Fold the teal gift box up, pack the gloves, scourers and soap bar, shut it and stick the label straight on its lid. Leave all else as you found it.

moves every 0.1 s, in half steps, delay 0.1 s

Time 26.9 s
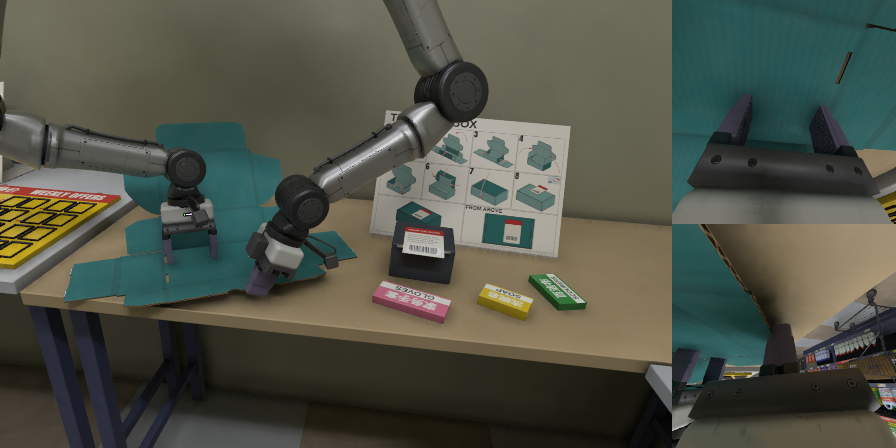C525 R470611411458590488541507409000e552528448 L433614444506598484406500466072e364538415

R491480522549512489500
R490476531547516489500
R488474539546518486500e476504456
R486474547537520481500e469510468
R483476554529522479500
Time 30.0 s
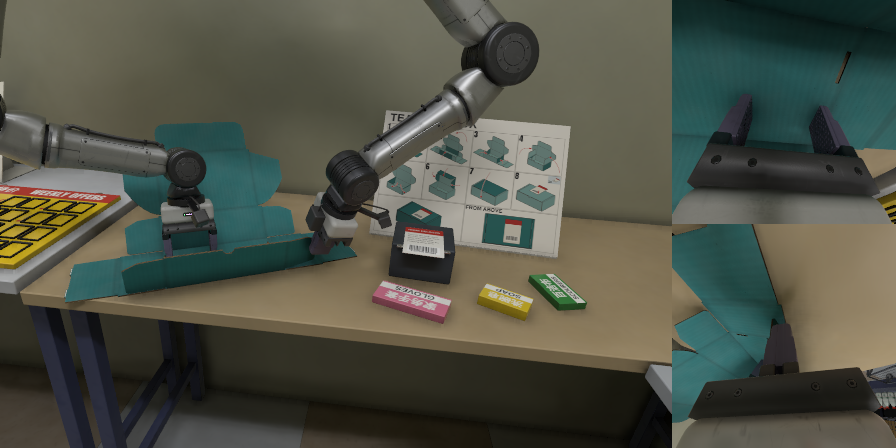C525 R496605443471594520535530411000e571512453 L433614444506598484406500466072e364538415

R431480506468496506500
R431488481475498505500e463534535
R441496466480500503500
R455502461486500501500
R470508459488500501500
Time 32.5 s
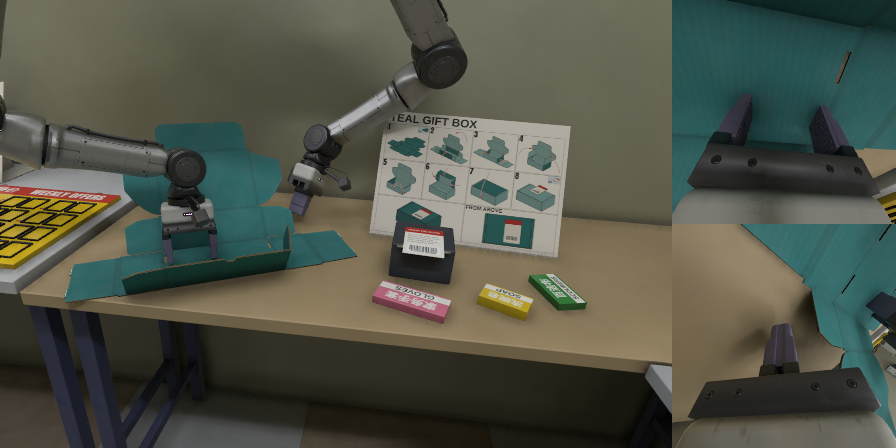C525 R482609494468586459467450420000e555516493 L433614444506598484406500466072e364538415

hold
hold
R502500496
R505502496
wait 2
R501500498
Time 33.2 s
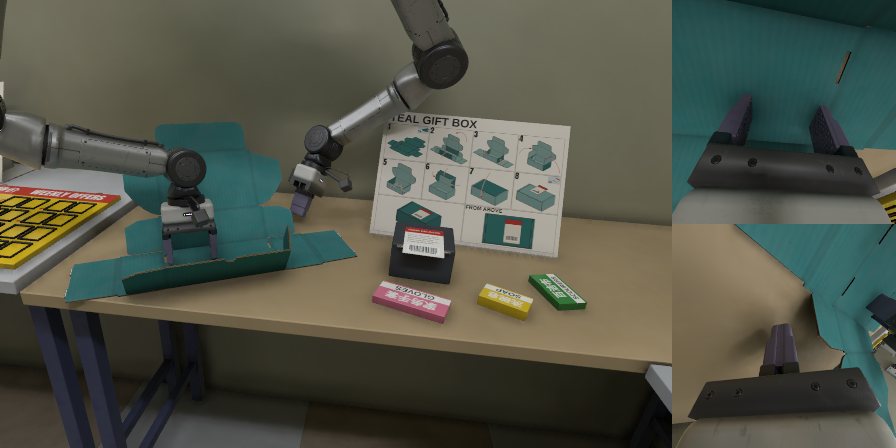C525 R482610493468586460467450420000e555516493 L433614444506598484406500466072e364538415

hold
R494498494498502504500
R481498490493504514500
R470498484491506522500
R466498482490508524500
R480490474492512519500
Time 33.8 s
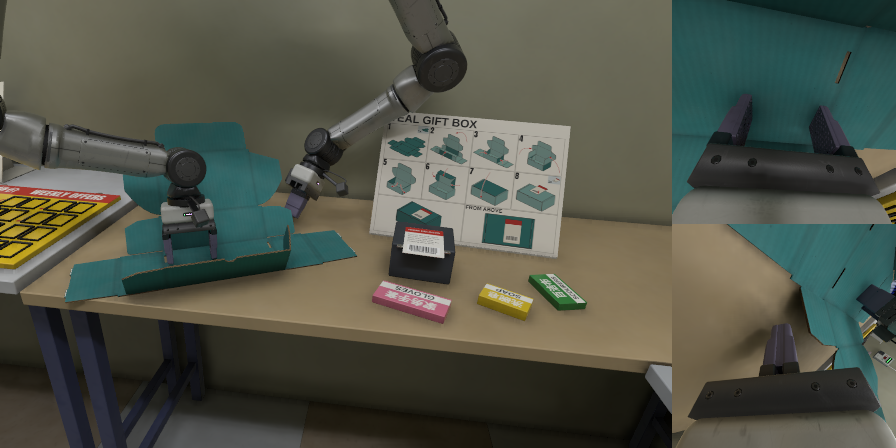C525 R477609491458580457470443423000e554517491 L433614444506598484406500466072e364538415

R505478460496516507500
R522472446502520496500
R515472438506522494500
R501478435511522492500
R486480436515524490500
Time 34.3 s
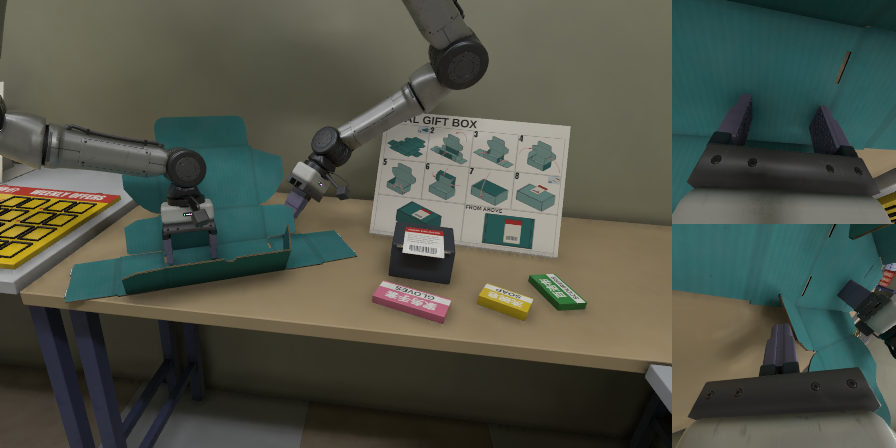C525 R478603479449579465460443429000e562515483 L433614444506598484406500466072e364538415

R472484442516522486500
R461492450519520481500
R454500462518518478500
R453506473512514481500
R456512486506512485500
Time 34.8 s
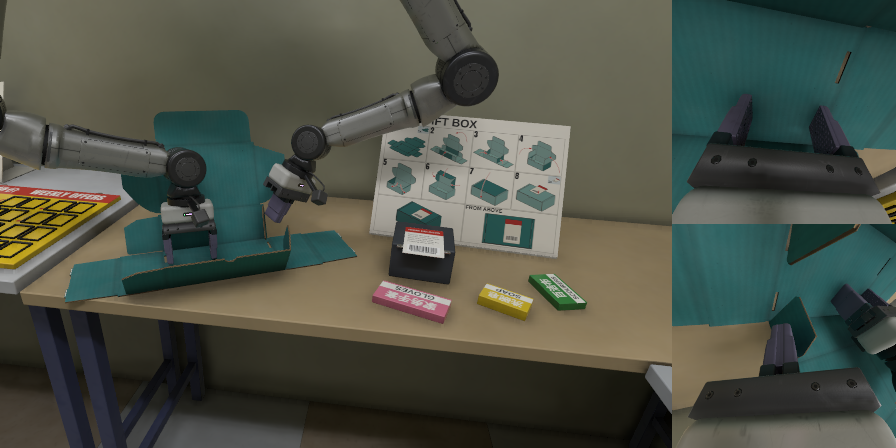C525 R469601467458590487440461430000e562520465 L433614444506598484406500466072e364538415

R459516492499512488500
R461518497497510489500
R466520505495508488500
R486498501494510486500
R517456489497512485500
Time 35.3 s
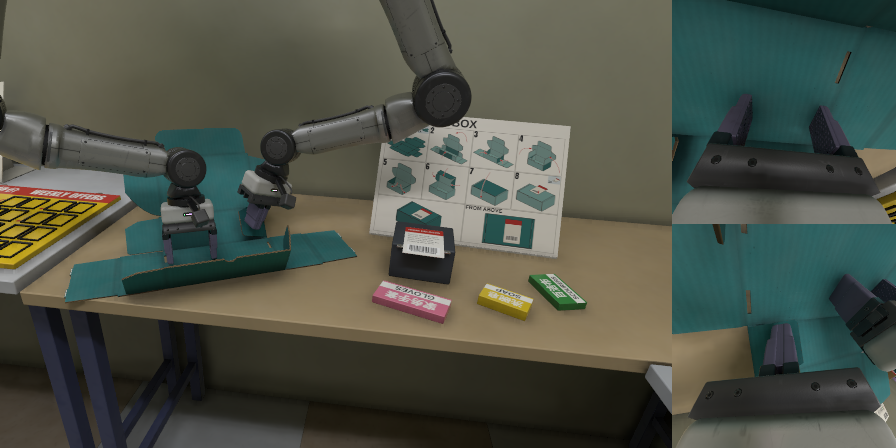C525 R459605466467594490429468437000e550530459 L433614444506598484406500466072e364538415

R543426478498514483500
R559420479499514484500
R571440490500514482500e553460490
R588470504502514483500e559452500
R599492518504514484500
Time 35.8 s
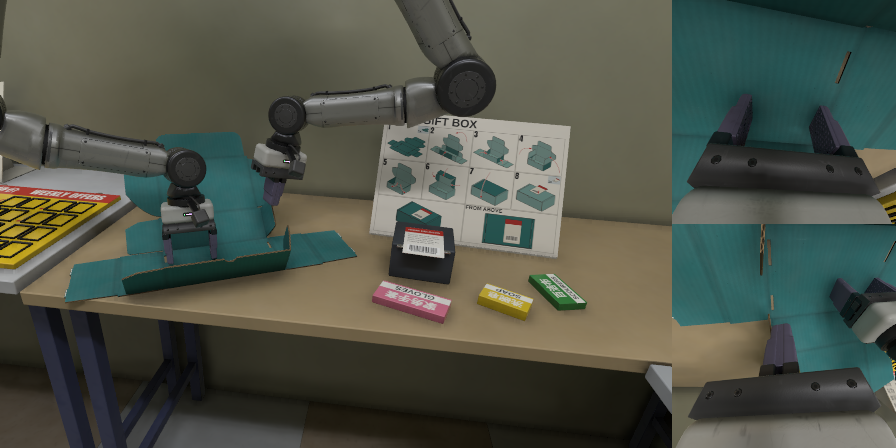C525 R472588462480598492418479447000e559524455 L433614444506598484406500466072e364538415

R602500520504514484500
R601508519504516484500
R598522520503518486500
R594538516502520488500
R588550513501520489500
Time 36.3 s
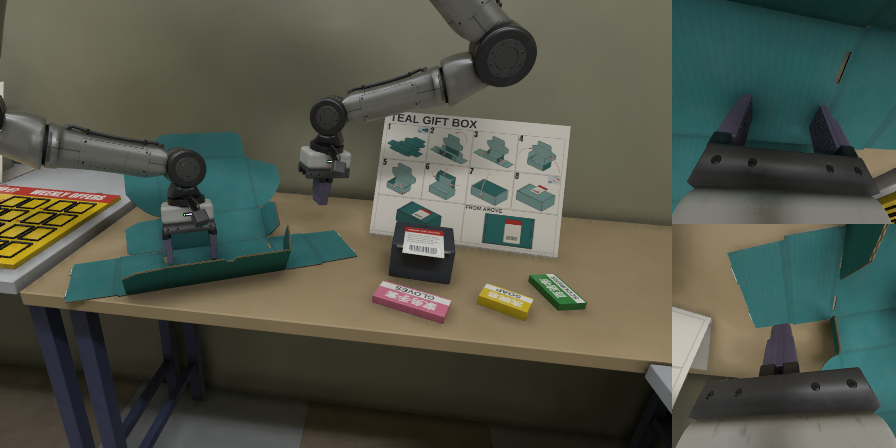C525 R498591468493600498409492460000e573510455 L433614444506598484406500466072e364538415

R580560511503520490500
R570566510502518492500
R549570506501514494500e491512500
R524574501
R507562499501502498500
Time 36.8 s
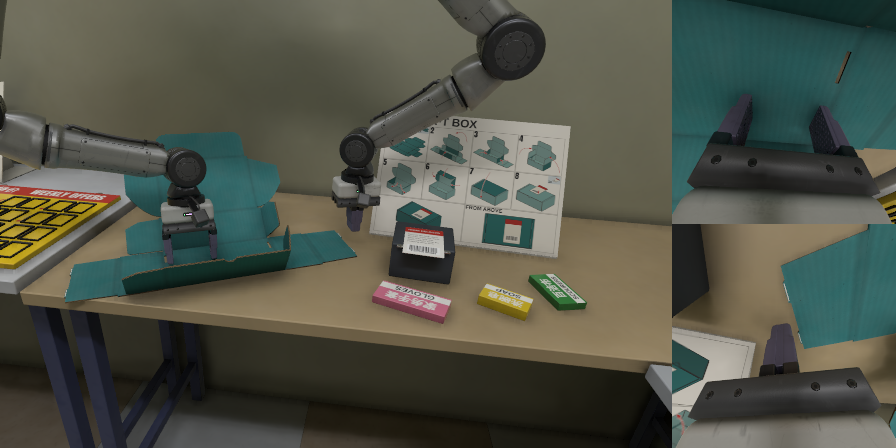C525 R516608471500600500403500474000e576507454 L433614444506598484406500466072e364538415

R501540498
R501520498
hold
hold
R493502496
R486502493
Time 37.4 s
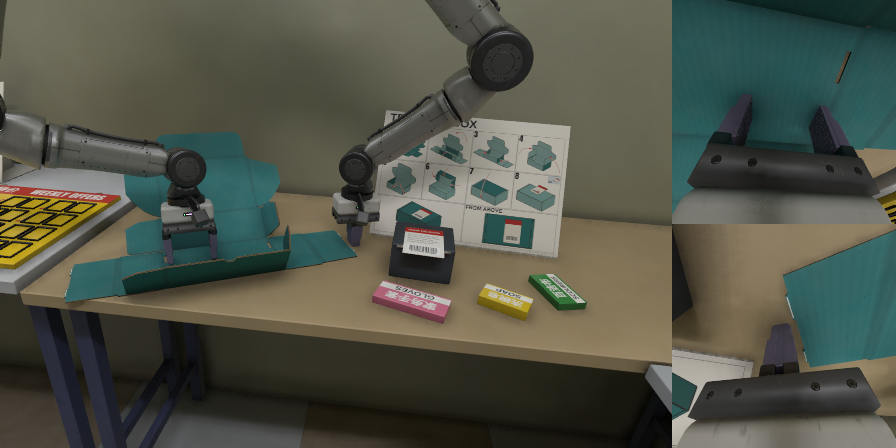C525 R516615471500600500403500475000e572512453 L433614444506598484406500466072e364538415

R480502491
R478502491497500501500
R484498492488500496500
R486494493479500493500
R486492493472500492500
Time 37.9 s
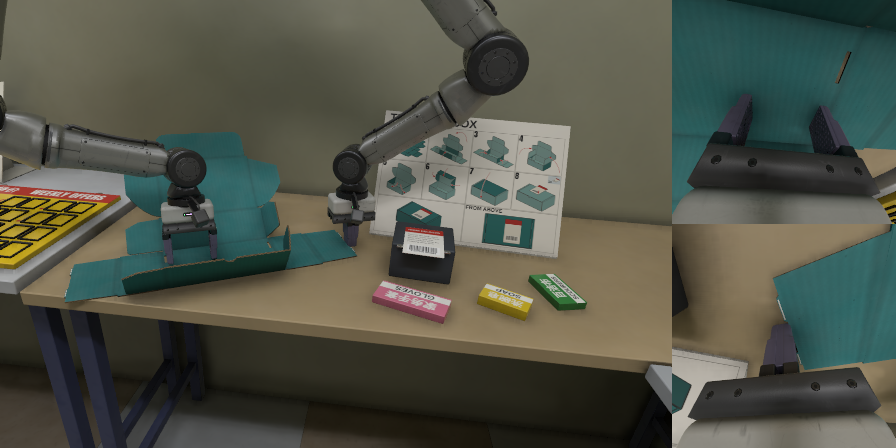C525 R514615470504600495403502474000e570514453 L433614444506598484406500466072e363538415

R486492493470500493500
R486492493470502493500
R485490494470502493500
R485490494469502490500
R485492494470500493500
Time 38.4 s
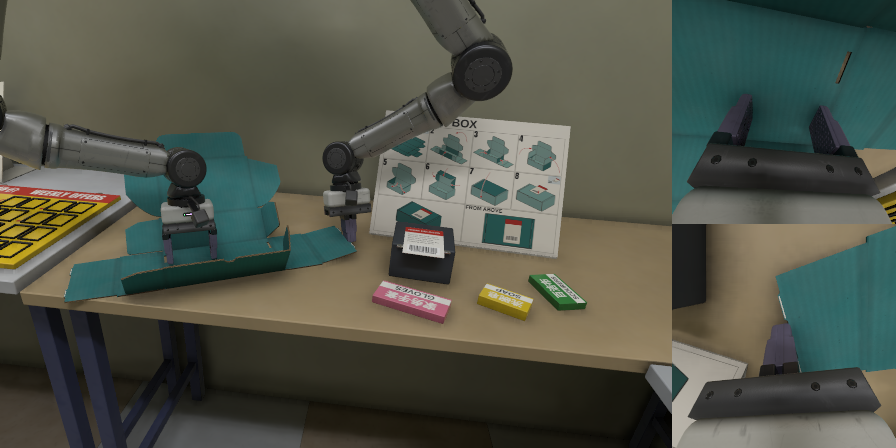C525 R514613469514594470404505473000e566517460 L433614444506598484406500467072e363538415

R484494496477490501500
R484496496485480510500
R486494497491476513500
R488488496497476514500
R482464495512486515500
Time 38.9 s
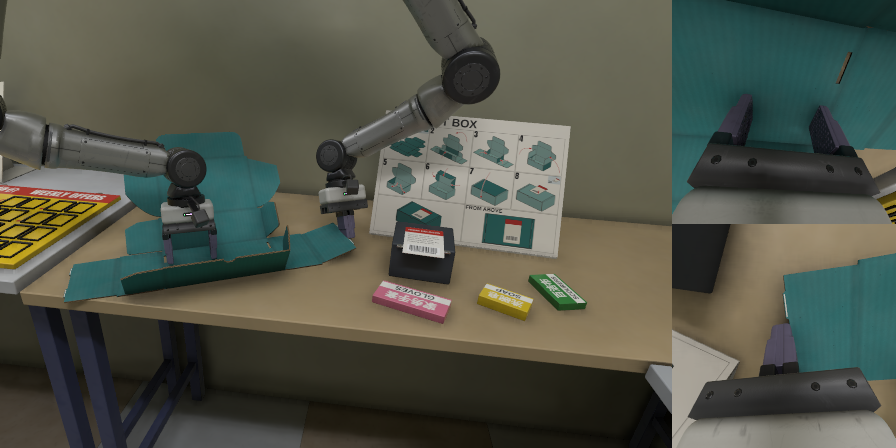C525 R513611469518589458409499459000e563519465 L433614444506598484406500467071e363538415

R472438490528498515500
R460426486535504514500
R452426484535504514500e529472475
R446432483532506512500
R441440480528508510500
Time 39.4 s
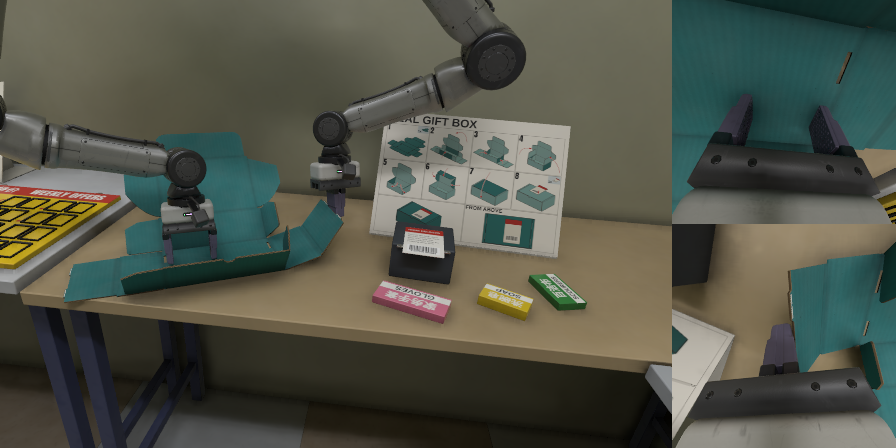C525 R503594466506599486409499458000e572511459 L433614444506598483406500467071e364538415

R434448474523508508500
R427456471519508508500
R424466469511506506500
R423474466
R421486465
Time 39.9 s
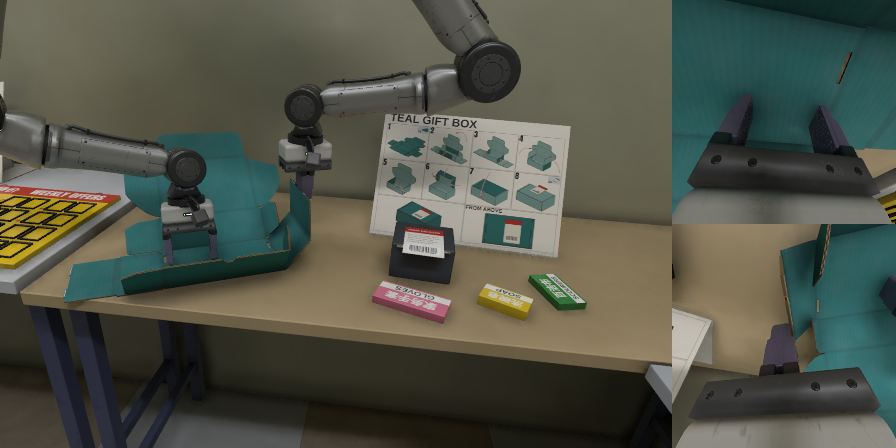C525 R486584460500600500407500463000e566517452 L433614444506598483406500467071e364538415

R419496464500500500500e430554479
R420510467e426550481
R427518471e431544481
R456514481
R486506493
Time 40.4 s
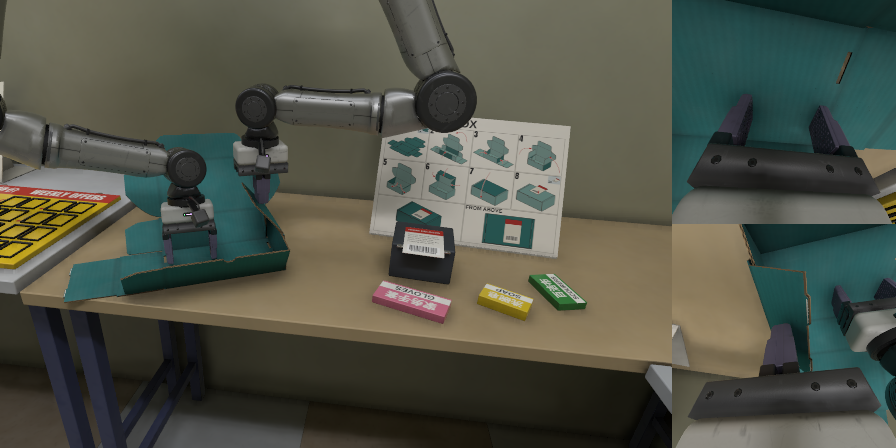C525 R466585452500600500407500463000e548530446 L433614444506598483406500467071e364538415

hold
hold
R500478496504488502520
R500458491508476502540
R500450479513460500500
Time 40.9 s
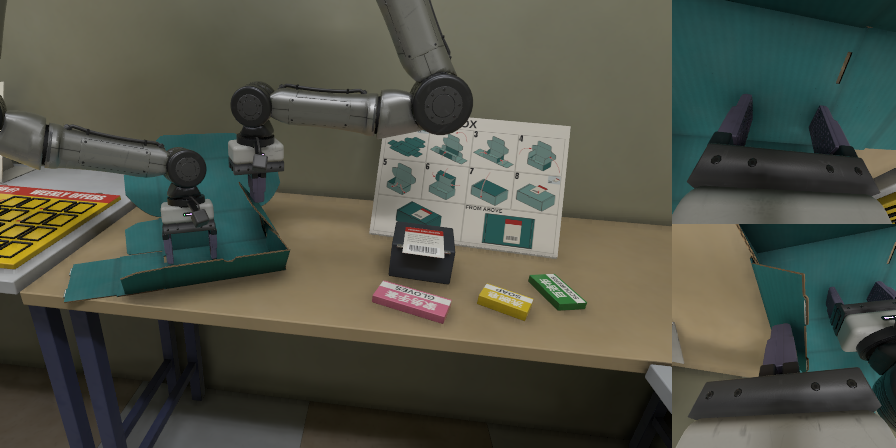C525 R465581451499600503410500456000e547531445 L433614444506598483406500467071e364538415

R502460467518446500500
R505482453519438499500e508496515
R508504446520436497500
R508516443522436496500
R507520445523436494500
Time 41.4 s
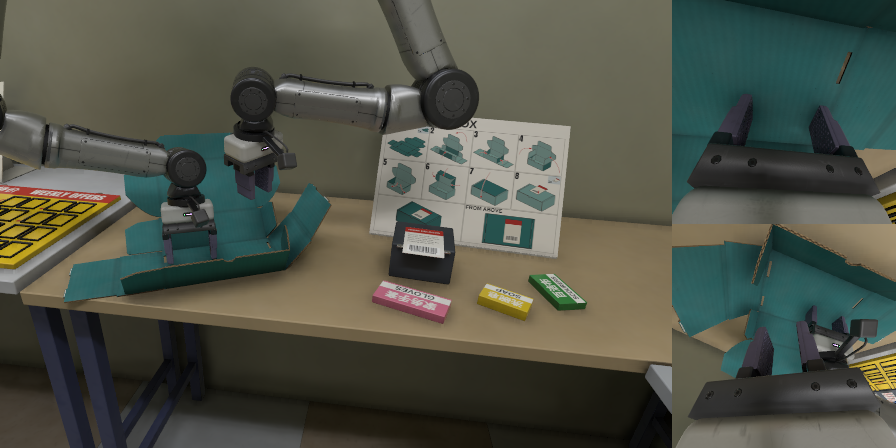C525 R466576441495598517442511419036e549531448 L433614444506598483406500467071e364538415

R507528449523436492500
R505536453523438490500e483510511
R505546457524440488500e476514512
R503552461525440486500e470516509
R502556462525440484500e468518506
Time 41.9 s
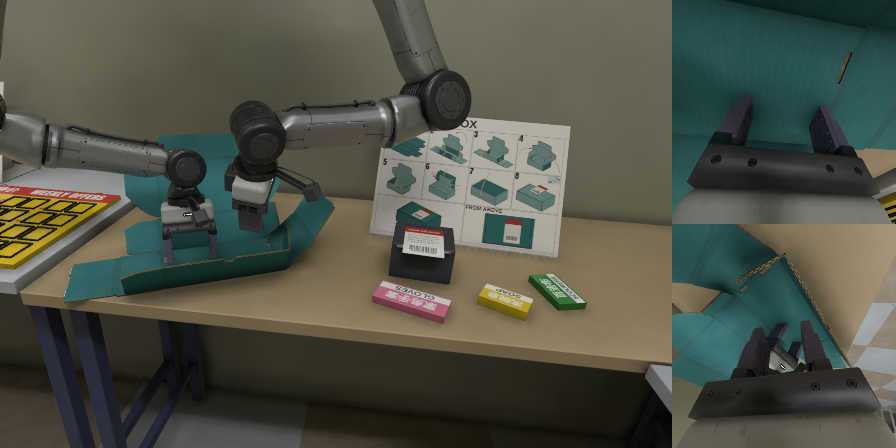C525 R467586428488593535496534406040e545532449 L433614444506598483406500467071e364538415

R501558469525444484482e465518506
R498560487517460489500
R494560506507478495500
R493558521
R492552523500500500500
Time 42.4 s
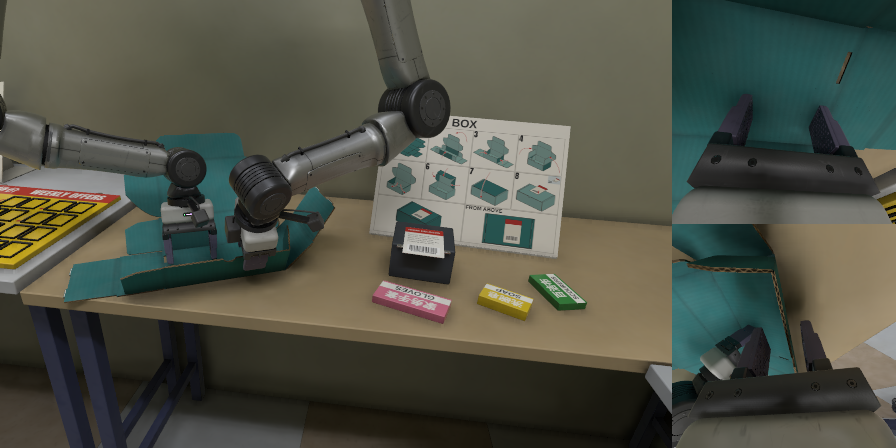C525 R466602425483588544533547418036e537536451 L433614444506598483406500467071e364538415

R496532516500500500469
hold
hold
R501500498
hold
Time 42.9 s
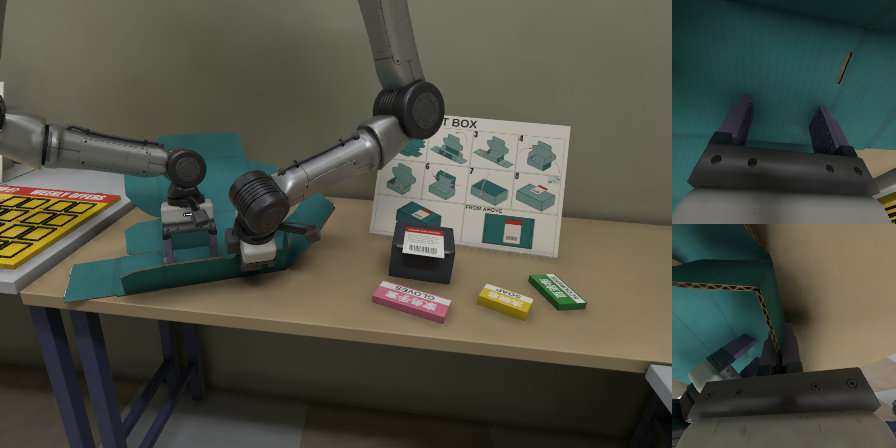C525 R465607428482588544533547418003e535537453 L433614444506598483406500467071e364538415

L499512493
L499496493
R500500500498500499500 L496478491499504497460e483496502
R498502504485500494500 L484468487506520492460
R495504509474500489500e499498527 L470470484517536489460
R495506509480500491500 L464474479521542486500
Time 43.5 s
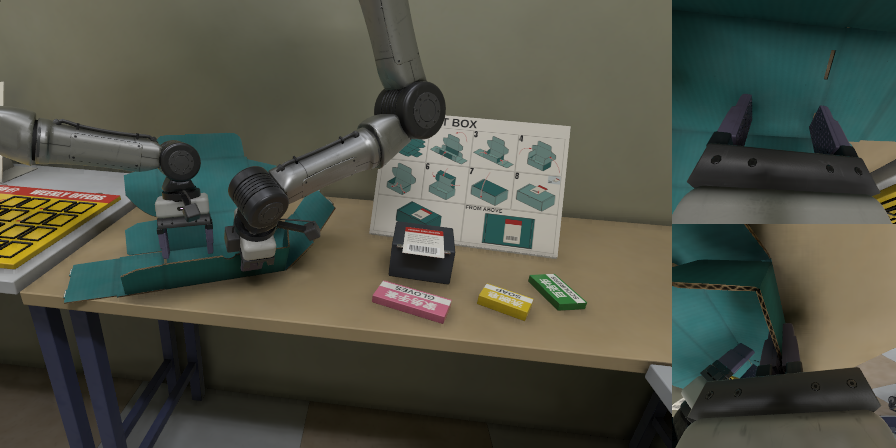C525 R465607428485592537534540415003e535537453 L431609441508599486403504476072e360537415

L466476480521540486500
L478486486514526491460
L493496496505510498460
L502500501500500500460
L500500500500498500463
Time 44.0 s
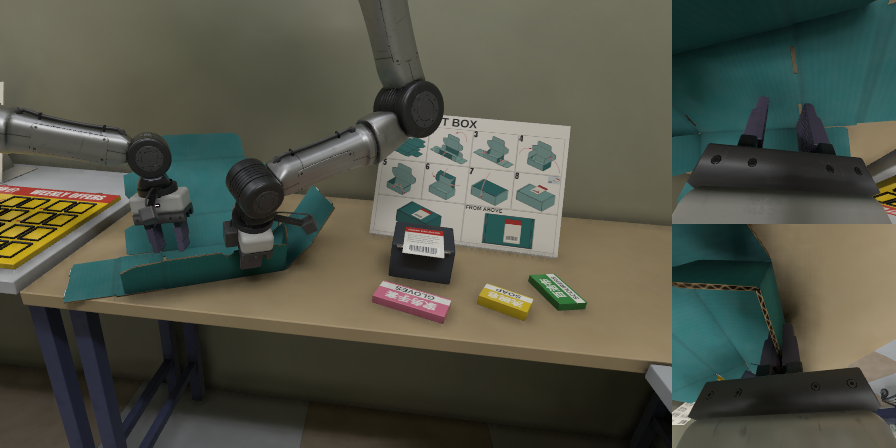C525 R465607428487594532535535413003e535537456 L426605438513599496401513500028e347532414

hold
L497500501500500500500
hold
hold
hold
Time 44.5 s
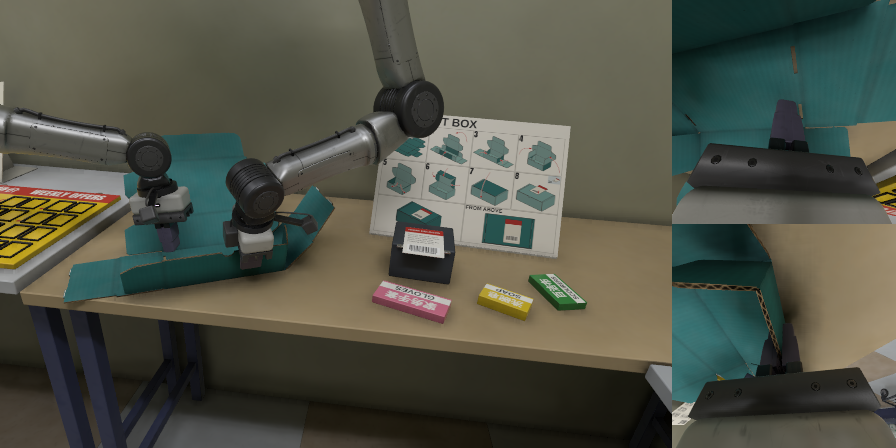C525 R465607428487594532535535413003e535537456 L426605438513599496401513500000e347532414

hold
hold
L499500502
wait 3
L489500492504518502500
L475500478510536503500
L460500465518556505500
L452498459521568507500
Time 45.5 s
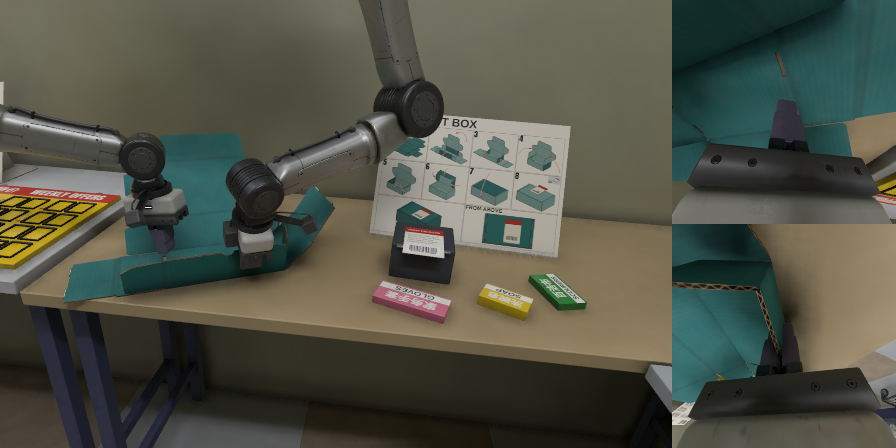C525 R465607428487594532535535413003e535537456 L423605435511599499402511518000e345531415

L449496455521574507500e449476516
L449496455522576505500e450476517
L447498454524576506500e455474512
L451500447523574508500
L465504434525566509500
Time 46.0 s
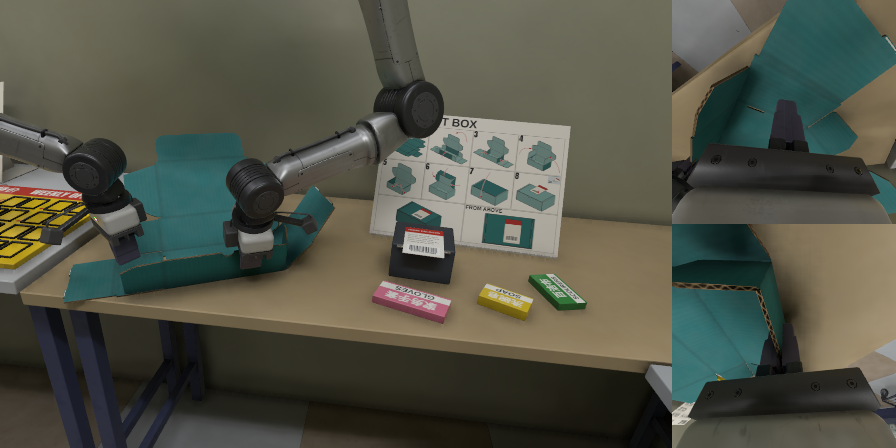C525 R465607428487594532535535413003e535537456 L409604423509599514436495577000e332525417

L484508419527554510500
L508514407528532510500
L532516413527510512500e564520439
L553508451526498516500e583532449
L557498499524496519500
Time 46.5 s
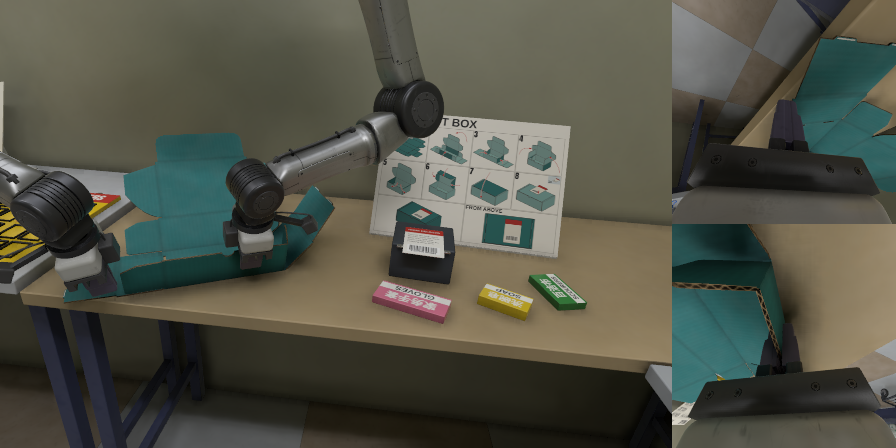C525 R465607428487594532535535413003e535537456 L411607402506594534466470589000e337524407

L526490536511498506500
L487484554494502490500
R499508502 L470486570479504480500
L487488572471504473500
L516488567472504472500e459494569
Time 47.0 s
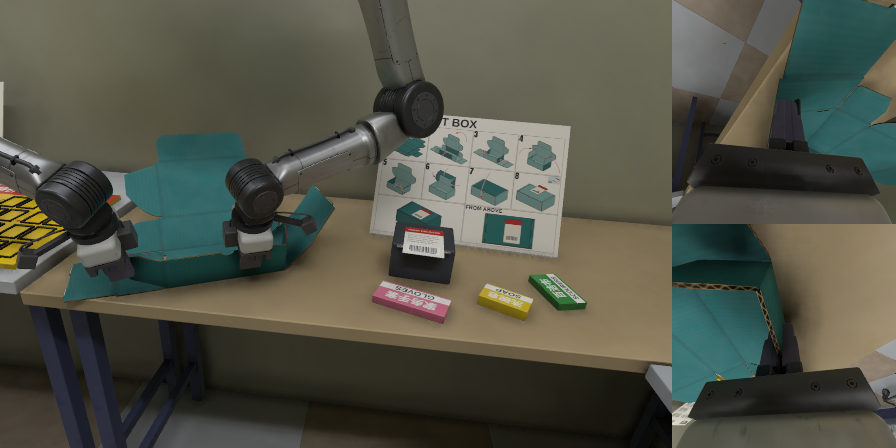C525 R465607428487594532534535413003e535537456 L413605413509594532465473590000e338526409

L539486559477502474500e483506561
L560490541484502478500e510518541
L567494519487500482500e527524526
L562500503489500487500
L551504493491500491500
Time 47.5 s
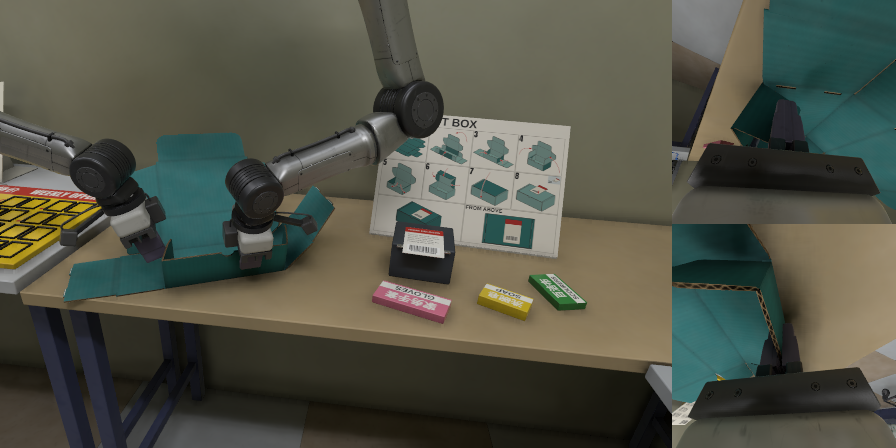C525 R465607428487594532534535413003e535537456 L426602424529594516463496593000e335528422

L543508482
L533508484496500498500
L501504519496494500500
L466496561494486499500
L443494578493480501500
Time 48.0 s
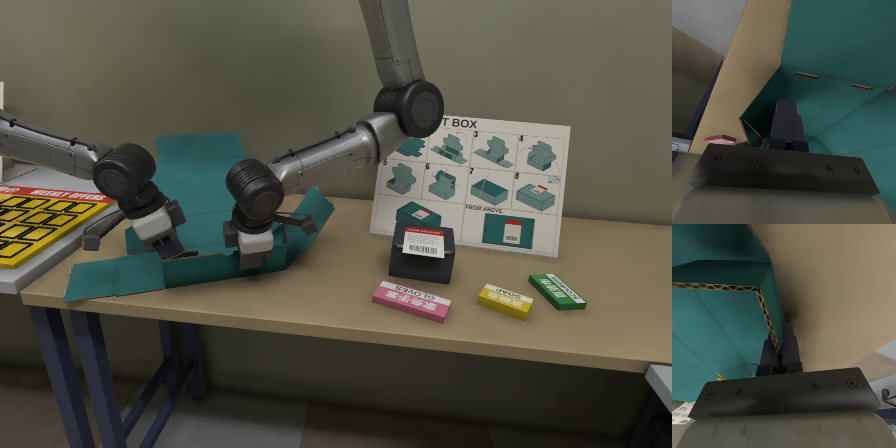C525 R465607428487594532534535413003e535537456 L432604425531594512460501592000e342532423

L436496570489476499500e448474534
L424500541486470497500e441464518
L409502518481464497500
L403504496478460495500
L403508499476460494500
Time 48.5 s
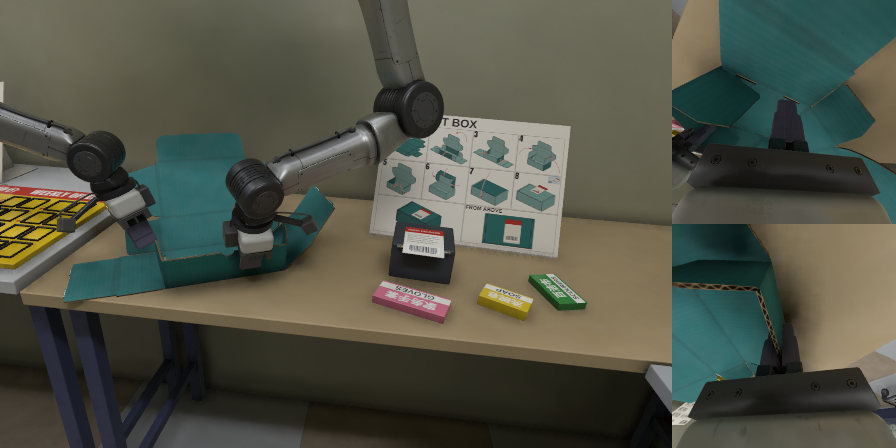C525 R465607428487594532534535413003e535537456 L412603437531595508438514577000e327523428

L409512510474462493500
L420518532471464491500
L443524556468472488500
L467528575469480486500
L481528578472484485500e501498605
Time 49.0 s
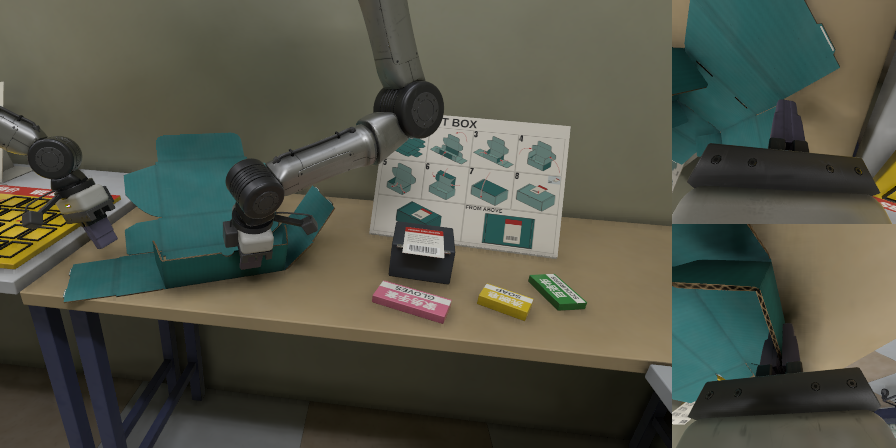C525 R465607428487594532534535413003e535537456 L392608444538592494420537548000e314511433

L486526574473486486500e507496606
L486518556480490491500
L495508527
hold
hold
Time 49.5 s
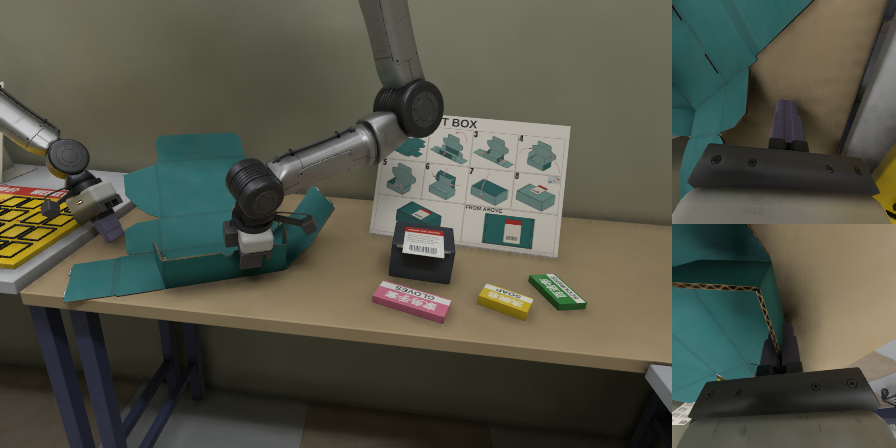C525 R465607428487594532534535413003e535537456 L389612458547587483420550534000e315510454

hold
hold
hold
L499498497
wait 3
L514498503504494484500
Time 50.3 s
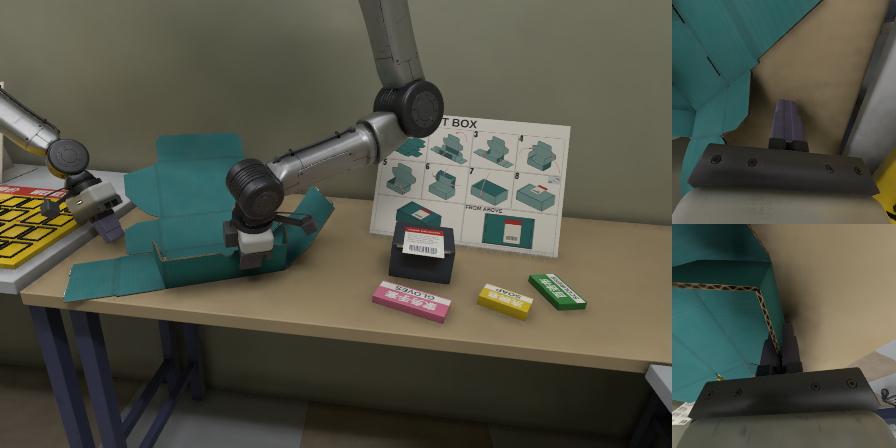C525 R465607428487594532534535413003e535537456 L389612458547587483420550534000e315511453

L528496506510490473500
L529496509510490473500
L527496505507490479500
L527496505508490481500e520498578
L522496501506492485500e527496582
